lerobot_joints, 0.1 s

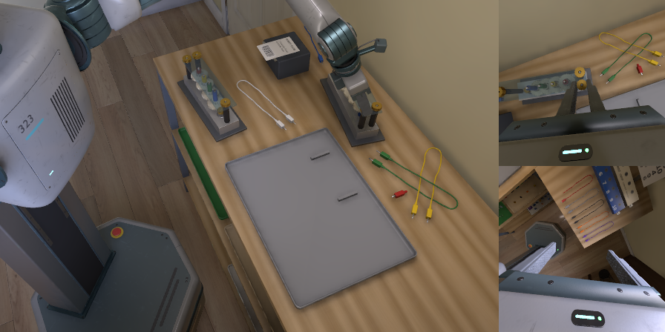R joints 22 131 -9 117 132 -87 15, 332 -502 1228, 0 0 -100, 0 -100 0, 128. L joints 99 55 -115 98 -113 65 78, 700 435 904, 38 19 -91, 45 -89 0, 24. Torso joints 696. Base. Camera 643 -458 1789, -17 57 -80, 97 26 -2
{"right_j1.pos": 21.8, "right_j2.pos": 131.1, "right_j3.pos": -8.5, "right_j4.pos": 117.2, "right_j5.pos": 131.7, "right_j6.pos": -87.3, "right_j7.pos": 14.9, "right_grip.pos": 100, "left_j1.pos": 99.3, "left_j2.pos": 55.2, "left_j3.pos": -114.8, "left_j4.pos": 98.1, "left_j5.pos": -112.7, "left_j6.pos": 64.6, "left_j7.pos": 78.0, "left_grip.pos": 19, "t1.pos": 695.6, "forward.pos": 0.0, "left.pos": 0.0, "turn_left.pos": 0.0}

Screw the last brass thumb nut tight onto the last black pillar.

{"right_j1.pos": 21.8, "right_j2.pos": 131.1, "right_j3.pos": -8.5, "right_j4.pos": 117.2, "right_j5.pos": 131.7, "right_j6.pos": -87.4, "right_j7.pos": 15.0, "right_grip.pos": 100, "left_j1.pos": 99.4, "left_j2.pos": 56.0, "left_j3.pos": -114.9, "left_j4.pos": 98.3, "left_j5.pos": -112.3, "left_j6.pos": 63.1, "left_j7.pos": 74.0, "left_grip.pos": 0, "t1.pos": 695.6, "forward.pos": -0.1, "left.pos": 0.0, "turn_left.pos": 0.0}
